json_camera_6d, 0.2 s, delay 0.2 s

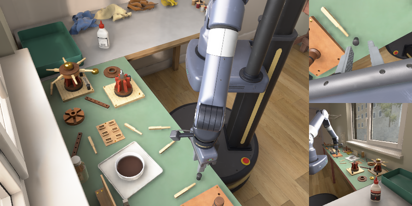R 142 192 870, -1 69 72, -21 -70 68, 33. Base. Camera 833, 1 -70 -72
{"arm": {"position": [0.142, 0.192, 0.870], "rotation": [-0.977, 0.148, -0.154, -0.214, -0.704, 0.677], "gripper": 0.033}, "base": [0.000, 0.000, 0.000]}

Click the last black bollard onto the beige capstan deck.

{"arm": {"position": [0.150, 0.213, 0.874], "rotation": [-0.976, 0.150, -0.158, -0.218, -0.699, 0.681], "gripper": 0.033}, "base": [0.000, 0.000, 0.000]}
